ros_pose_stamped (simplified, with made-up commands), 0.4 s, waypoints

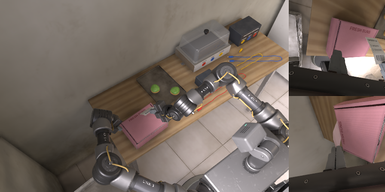R 574 115 203, 68 29 -68, -70 -4 -71, 0. L 601 313 180, -2 -40 -91, 5 -91 40, 0. Base. Camera 28 462 1362, 47 -27 -84, -56 -82 -6
right_pose: {position: {x: 0.5738, y: 0.1151, z: 0.2027}, orientation: {x: -0.698, y: 0.593, z: -0.179, w: 0.359}}
right_gripper: {position: 0.0002}
left_pose: {position: {x: 0.6006, y: 0.3134, z: 0.1798}, orientation: {x: 0.978, y: 0.021, z: -0.013, w: 0.207}}
left_gripper: {position: 0.0000}
base: {forward: 0.0000, left: 0.0000, turn_left: 0.000}

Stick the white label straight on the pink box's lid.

right_pose: {position: {x: 0.5783, y: 0.1605, z: 0.2027}, orientation: {x: -0.700, y: 0.593, z: -0.174, w: 0.358}}
right_gripper: {position: 0.0004}
left_pose: {position: {x: 0.6001, y: 0.3128, z: 0.1799}, orientation: {x: 0.978, y: 0.021, z: -0.013, w: 0.207}}
base: {forward: -0.0001, left: 0.0000, turn_left: -0.001}
